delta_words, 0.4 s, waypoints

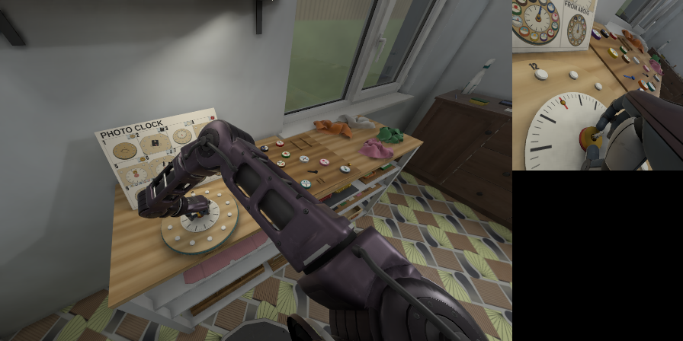R -195 521 345, 3 100 2, 70 -3 71, 11, tips 13 22 91, 15 54 92, 6 36 58, -8 34 51, -18 33 47. Base. Camera 556, 0 67 74, 100 0 0

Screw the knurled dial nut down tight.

R left 1 down 1 cw 11 close 11t503510496i501488494m500500498r500501499l500501499 B500500500
